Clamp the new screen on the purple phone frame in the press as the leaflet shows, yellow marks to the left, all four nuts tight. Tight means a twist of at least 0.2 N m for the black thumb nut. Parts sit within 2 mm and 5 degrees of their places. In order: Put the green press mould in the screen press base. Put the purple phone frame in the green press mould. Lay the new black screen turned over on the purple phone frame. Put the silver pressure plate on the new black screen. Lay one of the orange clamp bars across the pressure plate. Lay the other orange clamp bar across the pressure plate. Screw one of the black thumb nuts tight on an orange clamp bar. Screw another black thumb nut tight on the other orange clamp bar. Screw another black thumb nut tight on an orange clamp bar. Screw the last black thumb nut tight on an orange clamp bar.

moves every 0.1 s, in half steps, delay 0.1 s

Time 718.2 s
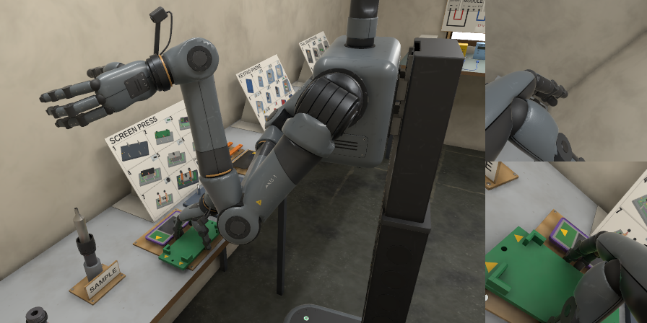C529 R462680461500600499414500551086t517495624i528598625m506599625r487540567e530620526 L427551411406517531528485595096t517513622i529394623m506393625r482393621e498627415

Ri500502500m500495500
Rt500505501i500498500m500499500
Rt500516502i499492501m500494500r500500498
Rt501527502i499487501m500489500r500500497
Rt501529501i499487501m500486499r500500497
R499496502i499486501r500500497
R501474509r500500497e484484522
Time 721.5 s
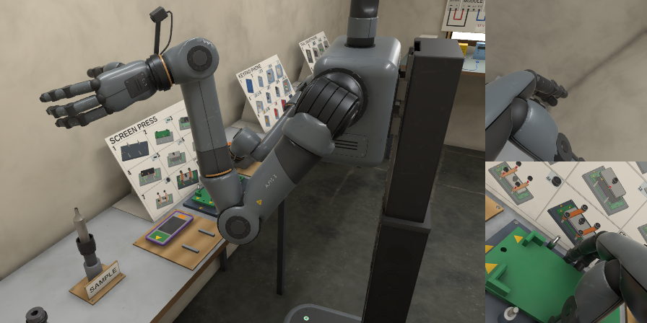C529 R477679529500600499414500551082t517497624i528595625m506596624r486543556e561612580 L427551411406517531528485595096t517513622i529394623m506393625r482393621e498627415

hold
hold
Rt502521501i499490501m500490500
Rt500507501i500497500m500497500
R500498500t500499500i500501500m500501500
R500492500t500499500i500501500m500501500e496492505
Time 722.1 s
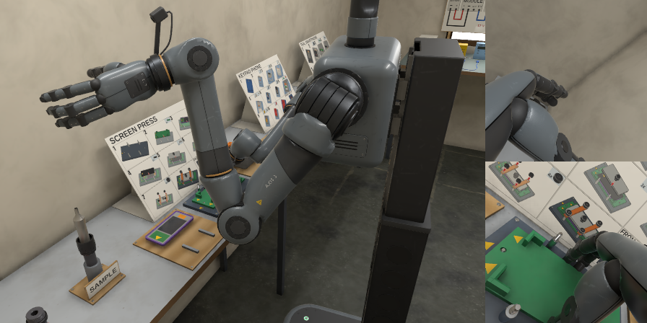C529 R477680529500600499414500551085t517495624i528596625m506597624r486543556e561612580 L427551411406517531528485595096t517513622i529394623m506393625r482393621e498627415

R499468497501500503500t500499500i500502500m500502500e495486509
R498442495502500507500t500498500i500502500m500502500e498484512
R492436480504500525500t500497499i500504500m500506500r500498504e503498503
R484444465507500542500i500504500r500497506e505514491
R483462456510500552500m500503500r500498508e503526480
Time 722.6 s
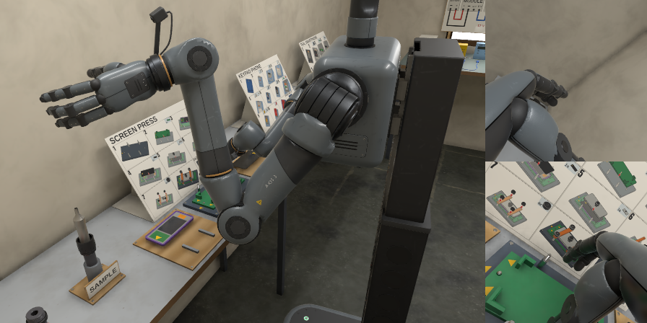C529 R475668526486599502415487551092t516493623i529601625m506601624r487542558e561610582 L427551411406517531528485595096t517513622i529394623m506393625r482393621e498627415

R480476453510500556500t500499500e498534470
R476484447510498556500r500500504e488538460
R469488437509498554500e473538449
R454494417505498534500e452538431
R439498401r500500501e436534415
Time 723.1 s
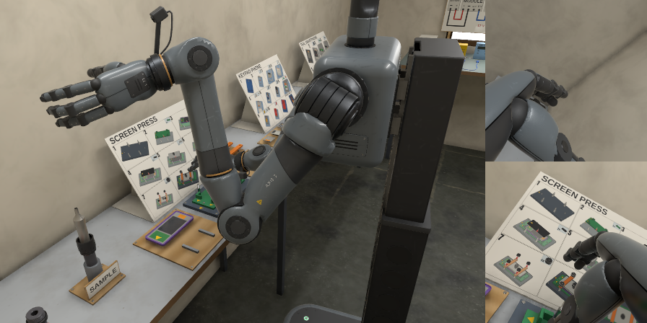C529 R464661509440579510433443547095t516491623i529602625m506603624r487540566e555621568 L427551411406517531528485595096t517513622i529394623m506393625r482393621e498627415

R436504404499500489500e435522412
R441512414496500473500e441512419
R450516436491500457500e450502430
R459522452489498446500e456494438
R464524458490498444500e456488438
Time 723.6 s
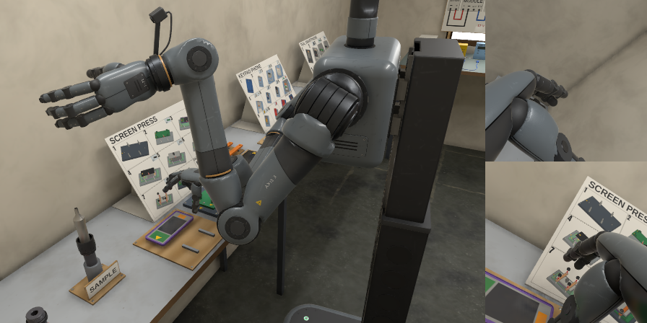C529 R449665488465594506419467549094t516492623i529602625m506603624r487540567e539623547 L427551411406517531528485595096t517513622i529394623m506393625r482393621e498626415

R467522461491500446500e454482436
R473518468491500457500
R481512476494500468500
R491506489497500484500
hold
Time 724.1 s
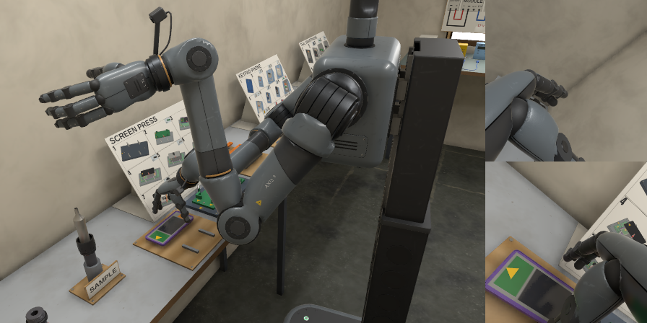C529 R444670480500600500413500550094t516492623i529602625m506603624r487540567e530619533 L427551411406517531528485595096t517513622i529394623m506393625r482393621e498627415

hold
R501500503500500500500
hold
R498504499t500505500i500497500m500496500
R492520493t500505501i500498500m500498500
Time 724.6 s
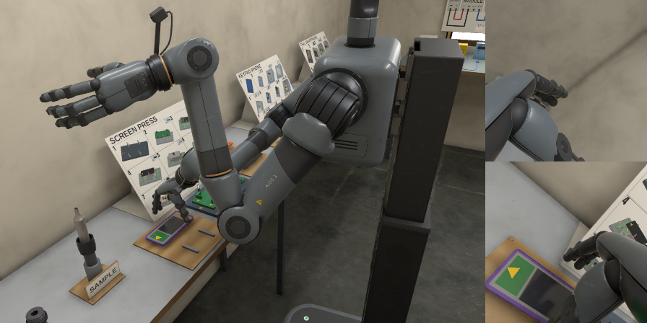C529 R444670480500600500413501550094t516492623i529602625m506603624r487540567e530619533 L427551411406517531528485595096t517513622i529394623m506393625r482393621e498627415

R487536487498500499500t500513502i500494501m500494501r500500498
R491542489t500501500i500497500m500497500r500501500e490492486
R496540494t500506501i500497501m500496501r500500499e488488498
R498522499t500496499i500501499m500499500r500500501e493492502
R500506500i500500499
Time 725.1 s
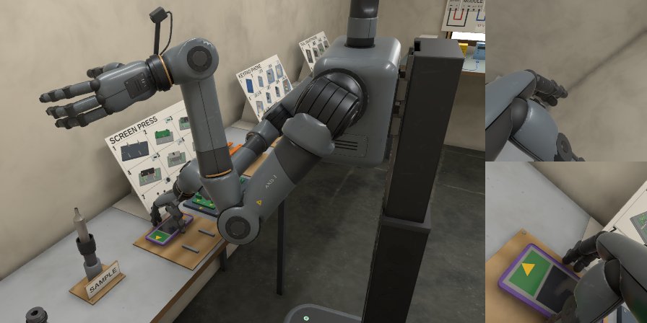C529 R442680478501600499413501550079t517501625i528597625m506596625r487540566e528618530 L427551411406517531528485595096t517513622i529394623m506393625r482393621e498627415

hold
Rm500501500
R500500500t500502500i500496500m500498500
Rt500504500i499494501m500495500
Rt500504500i499494501
Rt500504500i499495500m500495500
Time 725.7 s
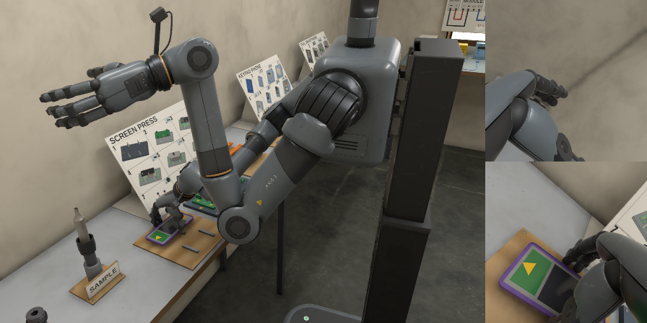C529 R442680478501600499413501550078t517499624i528593625m506594625r487540567e528617530 L427551411406517531528485595096t517513622i529394623m506393625r482393621e498627415

Rt500504500m500495500
Rt500504500i500503500m500495500
Rt500499500m500499500
Rt500507500i500496500m500497499r500500499
Rt501515500i499490500m500493499r500500497
Rt501521500i499487500m500490499
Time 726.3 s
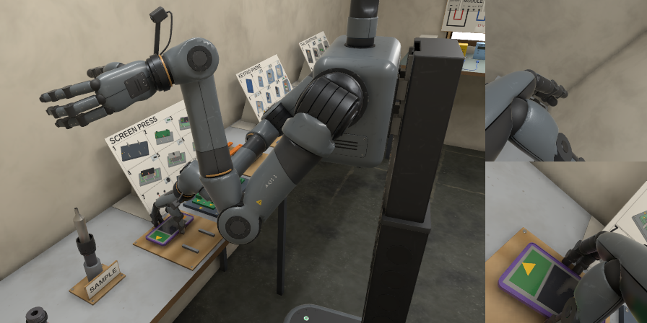C529 R442680478501600499413501550071t517502624i528591625m506589625r487540566e528617530 L427551411406517531528485595096t517513622i529394623m506393625r482393621e498627415

R501496503i499490500r500500497
R506474508t501521499i499489500m500489499r500500497
R513452517r500500497
R531448545r500500497
R548456571
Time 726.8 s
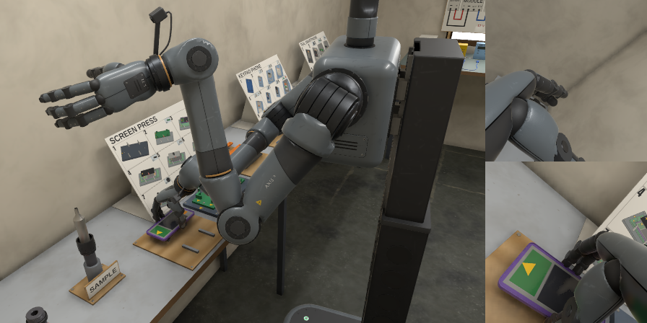C529 R443675480501600499413501550068t516504624i527589625m506589625r487540561e528618534 L427551411406517531528485595096t517513622i529394623m506393625r482393621e498627415

R557466587r500501497e545510596
R561474593e552504596
R563484593e563502589
R563492593r500501499e569498583
R563498593e575492578
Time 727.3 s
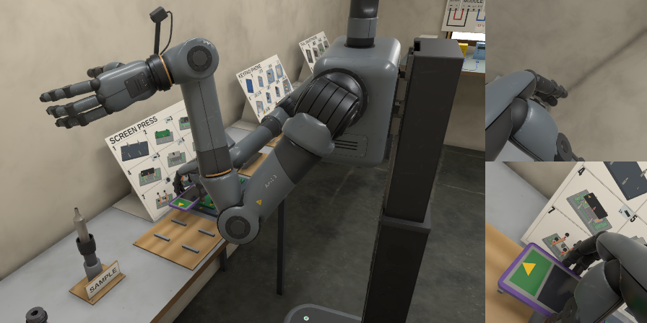C529 R461666505500600498413501550068t516504624i527589625m506589625r487541558e546620563 L427551411406517531529485595096t517513622i529394623m506393625r482393621e498627415

R562502591e579488571
R561510588501502498500e577482564
R554520578e571480552
R531532546e546490526
R511538517
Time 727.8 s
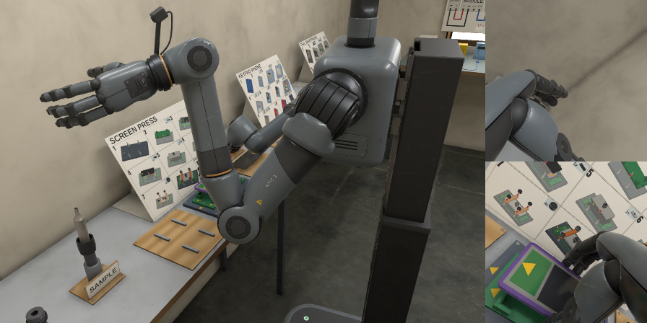C529 R475668527501600499414501550068t516504624i527589625m506589625r487542557e563616577 L427551411406517531528485595096t517513622i529394623m506393625r482393621e498627415

R501528503
R500514500
hold
hold
hold
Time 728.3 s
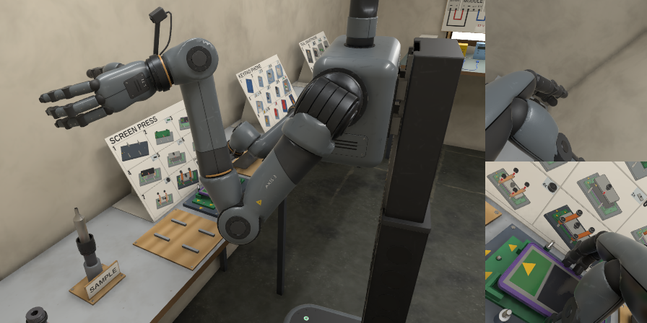C529 R477674529501600499414501550068t516504624i527589625m506589625r487542557e566617577 L427551411406517531528485595096t517513622i529394623m506393625r482393621e498627415

hold
R499504497
R499510497
R501516498
R500518500
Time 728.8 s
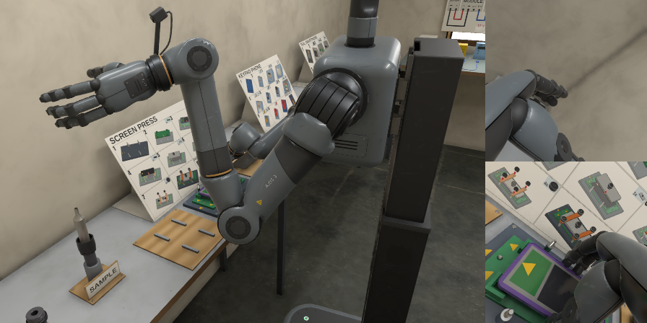C529 R477676529501600499414501550068t516504624i527589625m506589625r487542557e566618576 L427551411406517531528485595096t517513622i529394623m506393625r482393621e498627415

R500512500
hold
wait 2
Rt501510500i500495500m500495500
R502500501t500501500i500500501m500500501
Rt500499500i500501500m500501500
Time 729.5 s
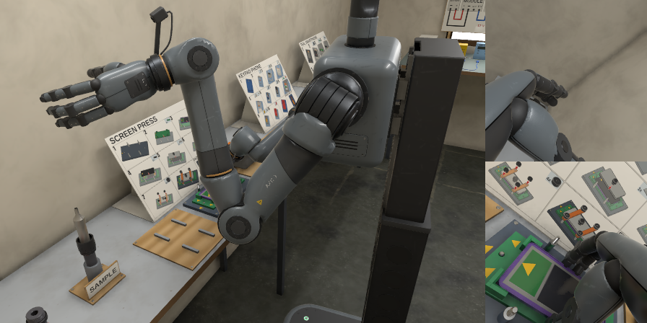C529 R477678528500600499414501550068t516504624i527588625m506589624r487542557e566618576 L427551411406517531528485595096t517513622i529394623m506393625r482393621e498627415

R500494500t500499500i500501500m500502500
R501470503502500501500t500498500i500502500m500502500
R504444508507500504500t500498500i500503500m500502500e497484516
R514442520521500518500t500496500i500504500m500505500r500499503e508482520
R522454535536500529500r500499505
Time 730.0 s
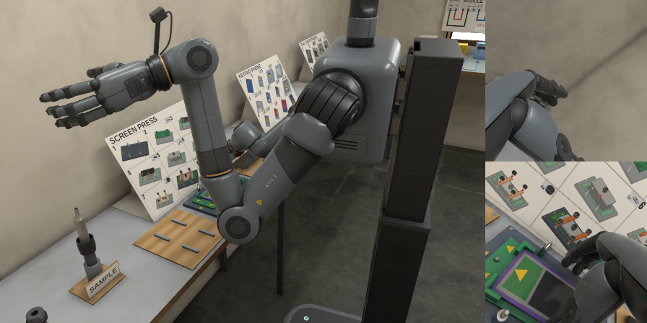C529 R477671529499600501414499550074t516501624i528592625m506591625r487542557e566616578 L427551411406517531528485595096t517513622i529394623m506393625r482393621e498627415

R528470541543500536500t501498500i500502500r500499505
R529482544545500536500r500499506
R532486553543500536500
R537488565538500532500r500500503e536474525
R542494586525500521500e548450540
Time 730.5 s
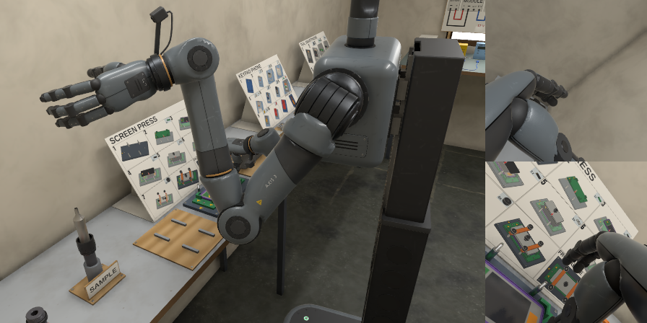C529 R484662544466585541423450540081t517498624i528595625m506596625r487540565e576612584 L427551411406517531528485595096t517513622i529394623m506393625r482393621e498627415

R547500605r500500501e562428547
R545506609492500493500e564410547
R542514601479500482500e558400541
R531522582467500472500
R520524566461500466500
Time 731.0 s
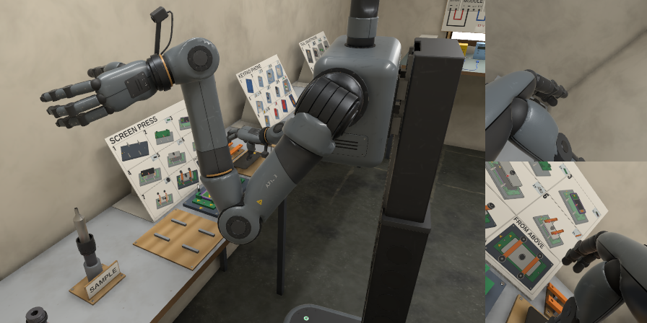C529 R495663569466585540423451540081t517498624i528595625m506596625r487540567e590593593 L427551411406517531528485595096t517513622i529394623m506393625r482393621e498627415

R517526556457500464500
R515526554459500465500
R513520542465500471500
R511514531475502481500
R505506516486502491500
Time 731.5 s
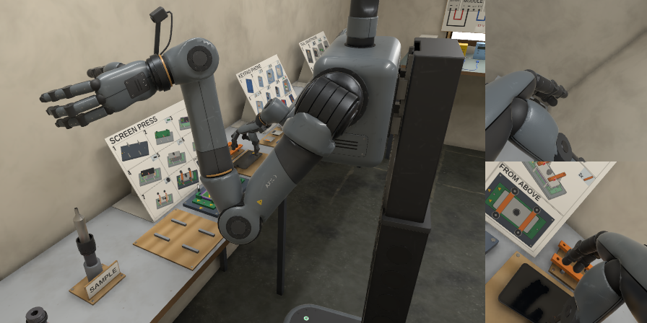C529 R501671583496600505414494550081t517498624i528595625m506596625r487540567e594574597 L427551411406517531528485595096t517513622i529394623m506393625r482393621e498627415

R501500504497500497500
hold
hold
R502522501
R501542503
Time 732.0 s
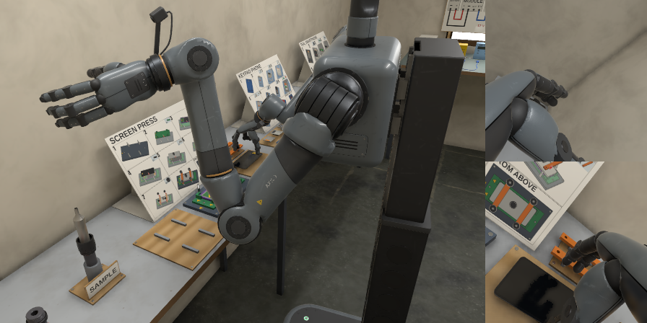C529 R502671585500600499414500551081t517498624i528595625m506596625r487540567e594572597 L427551411406517531528485595096t517513622i529394623m506393625r482393621e498627415

R500546500
R498540499
R500524500e492514499
hold
hold
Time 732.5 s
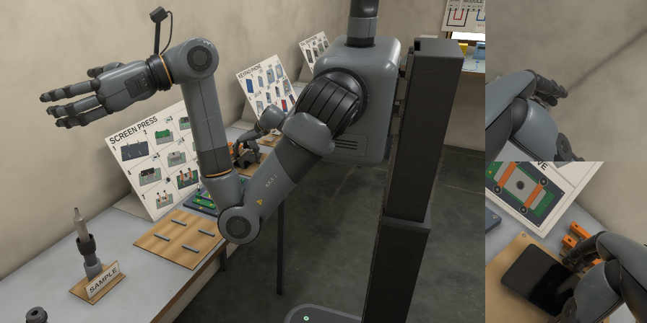C529 R501681585500600499414500551081t517498624i528595625m506596625r487540567e592580597 L427551411406517531528485595096t517513622i529394623m506393625r482393621e498627415

Rm500499500
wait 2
Rt500505500i500497500m500495500
hold
Rt500505500i500497500m500495500
Rt500505500i500497500m500495500
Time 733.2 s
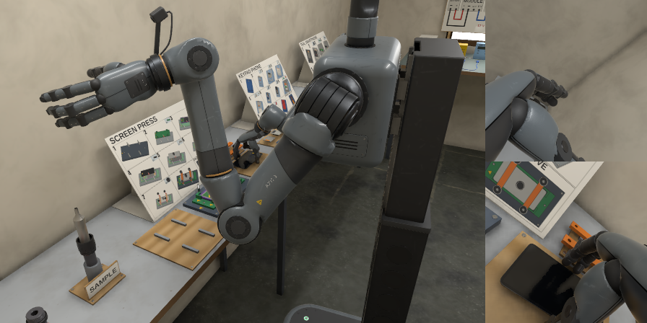C529 R502681585500600499414500551073t517502624i528592625m506592624r487540567e592580597 L427551411406517531528485595096t517513622i529394623m506393625r482393621e498627415

Rt500505500i500497500m500495500
Ri500497500m500495500
Rt500499500i500497500m500500501
Ri500497500
Rt500503500i500501500m500499500
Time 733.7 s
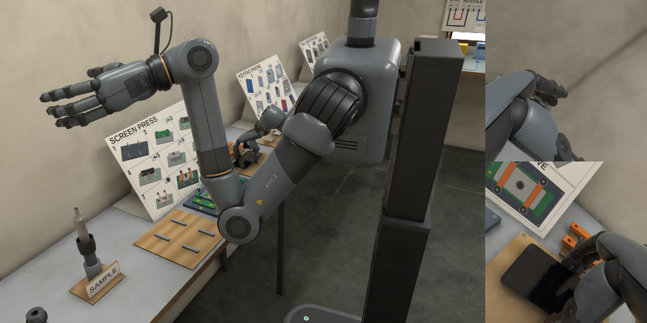C529 R502681585500600499414500551068t517505624i527589625m506589625r487540567e592580597 L427551411406517531528485595096t517513622i529394623m506393625r482393621e498627415

Rt500510500i500499500m500496499r500500498
Rt501515500i500497500m500494499r500500497
Rt500514500i500495500m500493499
R506486496i500494500m500492499r500500497
R516460491m500491499r500500497
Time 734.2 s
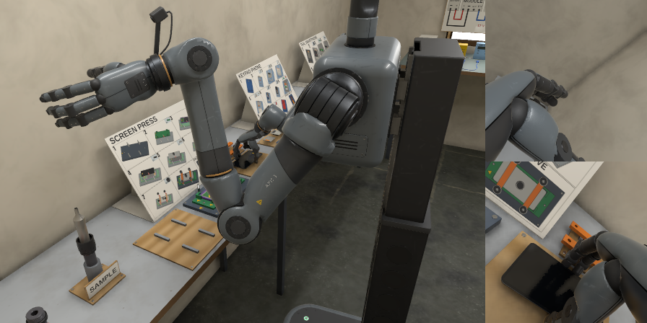C529 R502681585500600499414500551065t517507624i527589625m506589624r487540564e592580597 L427551411406517531528485595096t517513622i529394623m506393625r482393621e498627415

R523442470500492500500t501513499r500500497
R525444439500482500500r500500497
R508454422500466500500
R478466423501446498500r500501497
R461480436501434498500
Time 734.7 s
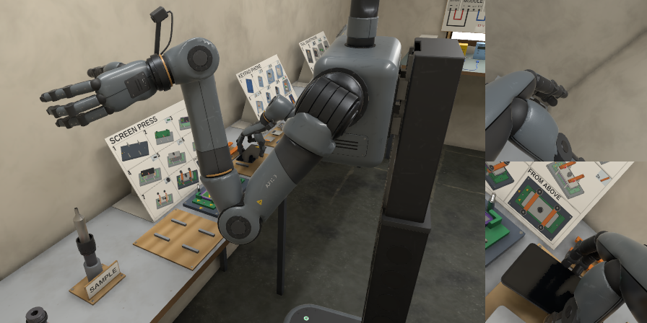C529 R506669573500600500407500538065t517507623i527589625m506588624r487540560e596570597 L427551411406517531528485595096t517513622i529394623m506393625r482393621e498627415

R463492454500430500500
R474498466498428499500r500501499
R477498469498428499500
R478498471500434500500
R479498476500444500500
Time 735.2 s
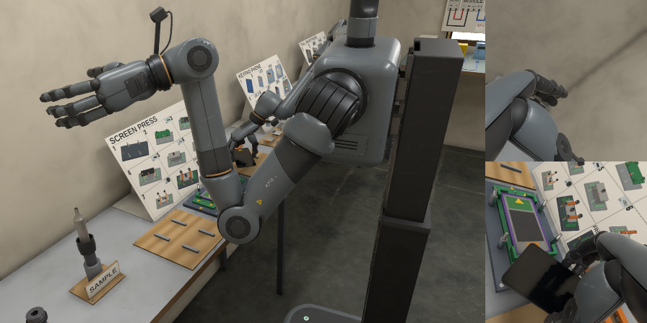C529 R498666560501600500404501473065t517507623i527589625m506588624r487542557e588568598 L427551411406517531528485595096t517513622i529394623m506393625r482393621e498627415

R480498478500450500500e433462498
R486500480500458500500
R489500483500466500500
R489498490502472501500e433454486
R490498492502474501500e453476488
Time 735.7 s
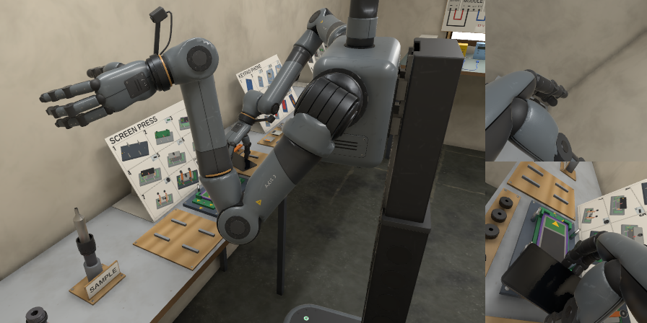C529 R493666554500600500425500434065t517507623i527589625m506588624r487542557e569557597 L427551411406517531528485595096t517513622i529394623m506393625r482393621e498627415

R491498489501472498500e474504495
R489498482501464498500
R485500476501448498500
R481500470501434498500
R477498467500430500500e445542488
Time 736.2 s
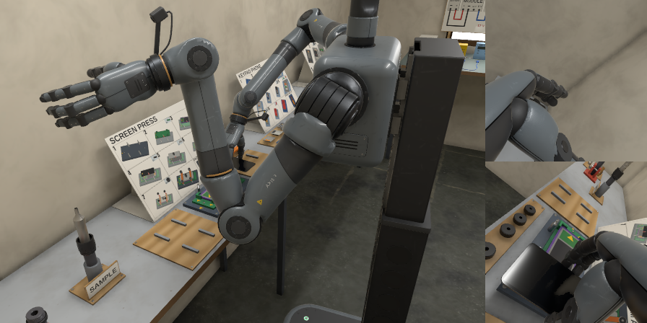C529 R490666549500600501458501409065t517507623i527589625m506588624r487542557e559562596 L427551411406517531528485595096t517513622i529394623m506393625r482393621e498627415

R476500464500430500500e438532479
R476500466500428500500e433530473
R476498466500428500500e429530465 Le503500499
R477498467501430498500e431530460
R477500467503430499500e431524453
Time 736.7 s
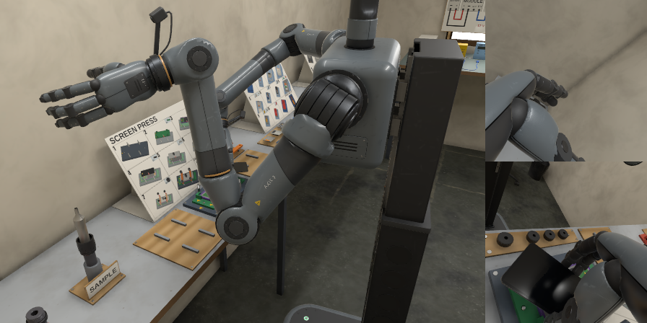C529 R483666540499600499526500403065t517507623i527589625m506588624r487542557e541571587 L427551411406517531528485595096t517513622i529394623m506393625r482393621e498626415

R477502467502430501500e431520447
R476500466500430500500e433516441
R479504469500430500500e438518439
R482514473502440501500e452520443
R489532483502466501500e470526458
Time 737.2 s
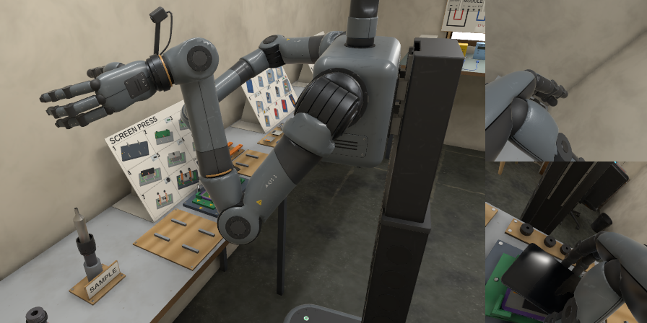C529 R477667531500600499580500440065t517507623i527589625m506588624r487542557e524577572 L427551411406517531528485595096t517513622i529394623m506393625r482393621e498627415

R498540495502486501500e484526473
R500528500t502514500r500501499e496516488
R500512500e498506495
R502504501500500500500
hold
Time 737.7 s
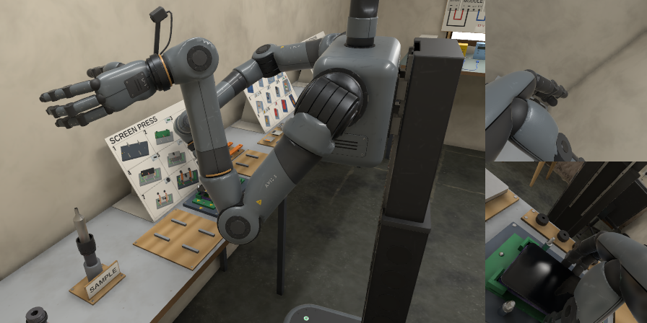C529 R476674530499600500586500449065t518507624i527589625m506588624r486543556e522581568 L427551411406517531528485595096t517513622i529394623m506393625r482393621e498627415

hold
hold
R506504496501498498500
R511508493499494497500
R508514494
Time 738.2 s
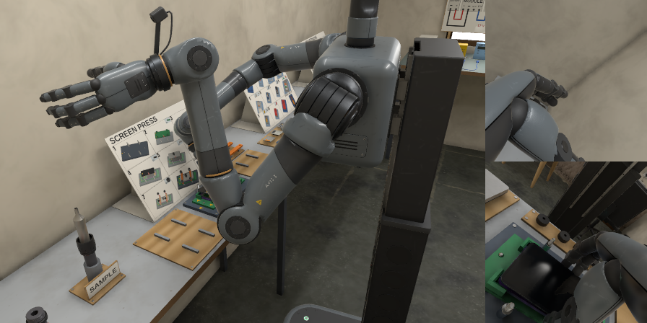C529 R477675529501600499587499451065t518507624i527589625m506588624r486543556e522581568 L427551411406517531528485595096t517513622i529394623m506393625r482393621e498627415

R503516497
R500510500
R500504500
hold
Rt500513499
Rt500510500i500495500m500494500
Rt500503500i500499500m500498500
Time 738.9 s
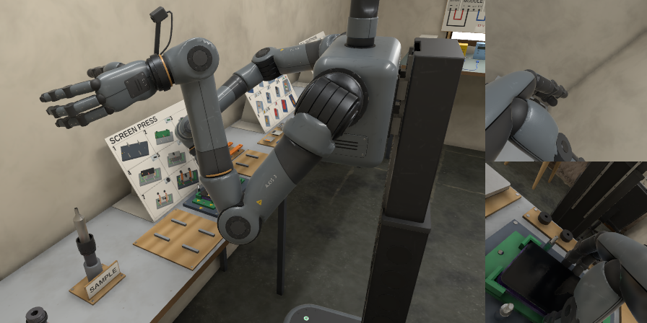C529 R477677529501600499588499452065t518507624i527589625m506588624r486543556e521583567 L427551411406517531528485595096t517513622i529394623m506393625r482393621e498627415

R500498500t500499500i500501500m500501500
Rt500499500i500502500m500501500
R499496502t500499500i500502500m500502500
R500488500t500498500i500503500m500502500
R500480500t500497500i500503500m500504500
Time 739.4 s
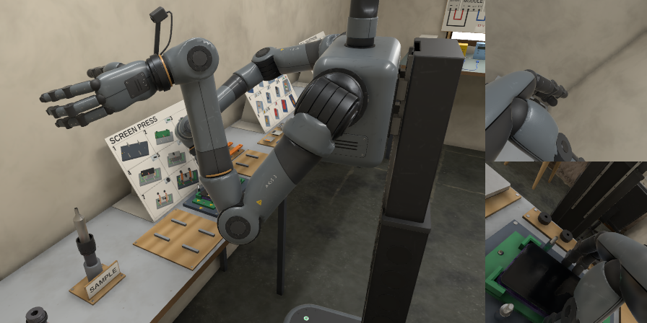C529 R477676529501600499588499452069t518505624i528591625m506590625r486543556e522582567 L427551411406517531528485595096t517513622i529394623m506393625r482393621e498627415

R500484500t500496500i500501500m500503500r500498504
R500490500r500499505
Rr500499505
Rt499499500r500499506
Rr500499505
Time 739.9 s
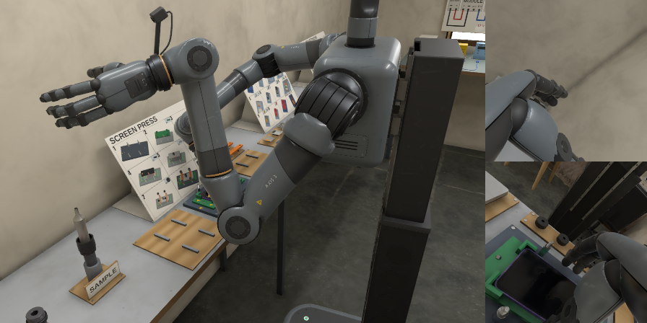C529 R477673529501600499588499452076t517501624i528593625m506593625r487542561e522581568 L427551411406517531528485595096t517513622i529394623m506393625r482393621e498627415

Rr500499504
Rt500503500i500497500m500497500
Rt500509500i499492500m500492500
Rt500512500i499488500m500488500r500500501
Rt500512500i499488500m500488500
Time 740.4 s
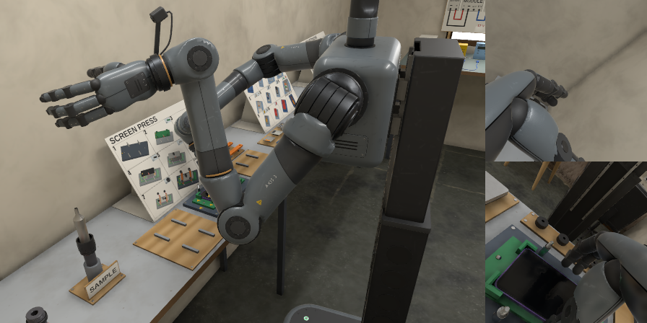C529 R477673529501600499588499452070t517503624i527589625m506590625r487540566e522581568 L427551411406517531528485595096t517513622i529394623m506393625r482393621e498627415

Rt500511500i499488500m500488500
Rt500509500i500495500m500495500
Rt500502500i500496500m500495500
Rt500502500i500498500
Rm500499500
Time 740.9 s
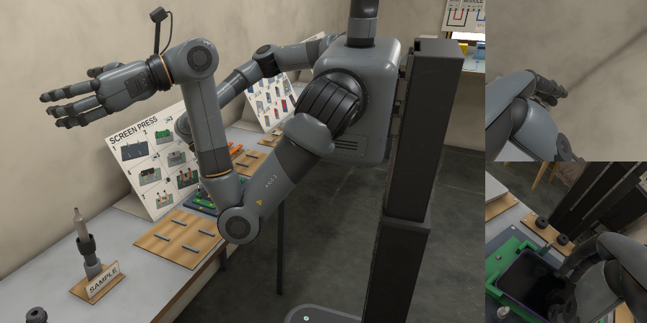C529 R477673529501600499588499452040t517518624i526574625m506575625r487540567e522581568 L427551411406517531528485595096t517513622i529394623m506393625r482393621e498627415

Rt500506499i500496499m500497499r500500498
R502502501t500501500i500499500m500499500r500500499
R503508499t500501500r500500501
R503514499t500499500i500502500r500500501
R502514501503498499500i500501500
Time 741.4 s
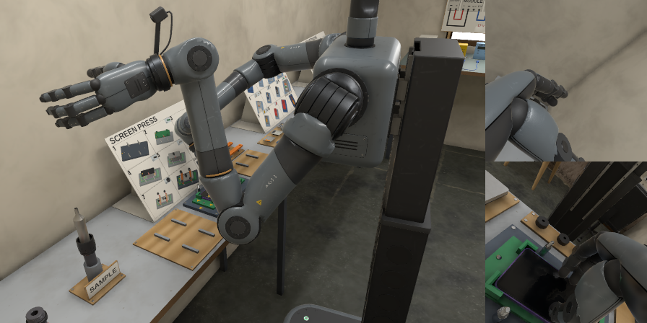C529 R478674529501600499588499452035t517521623i526572625m506573624r487540567e522582568 L427551411406517531528485595096t517513622i529394623m506393625r482393621e498627415

R500510500
R499504502500500500500
R499504504
R497504501
R497504497t500499501
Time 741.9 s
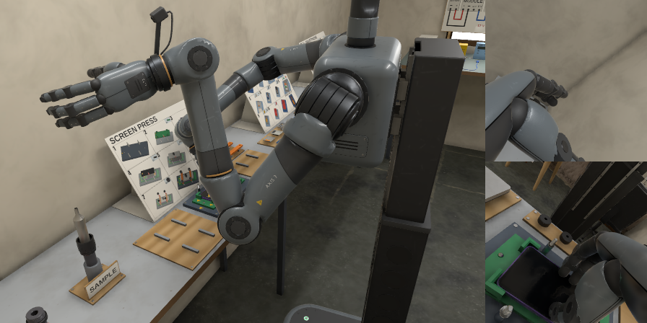C529 R477676529501600500588499452035t517521623i526573625m506573624r487540567e522583567 L427551411406517531528485595096t517513622i529394623m506393625r482393621e498627415

R500504494
R504504495e498494499
R506504500
R507502504t499499500
R503484503
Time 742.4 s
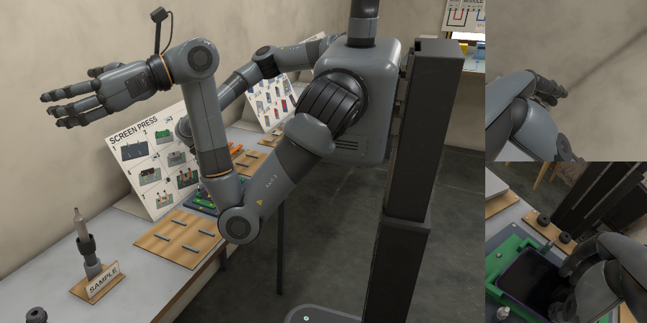C529 R478676528501600500588499452037t517520624i526573625m506573625r487540567e521581567 L427551411406517531528485595096t517513622i529394623m506393625r482393621e498627415

R499464502
R496456499t500501500
R497460497
R498476499
hold
